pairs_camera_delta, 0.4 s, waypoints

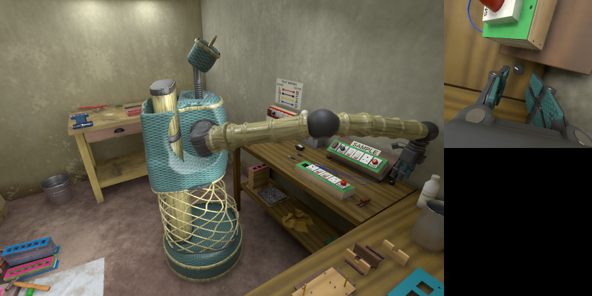R 840 124 1114, -3 83 55, 89 -23 39, 42. Base. Camera 1444, -4 -90 -44

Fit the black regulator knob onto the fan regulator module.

position x=-1 y=+37 z=+19 | base forward=+0 left=+0 turn_left=+0.0
